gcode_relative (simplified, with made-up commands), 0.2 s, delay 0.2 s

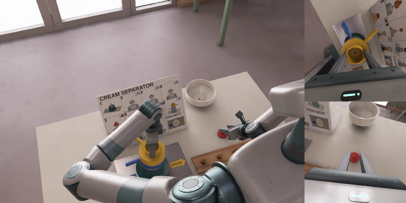R 502 -252 861, 64 0 -77, 0 -100 0, 36. L 499 160 986, 0 0 -100, 94 -34 0, 66. Camera -117 435 2130, 58 -26 -77, -43 -90 -2

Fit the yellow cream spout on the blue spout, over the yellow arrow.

T2 G91 G1 X0.3 Y-0.1 Z0.0 A0.0 B-0.1 C-16.1 S56.4
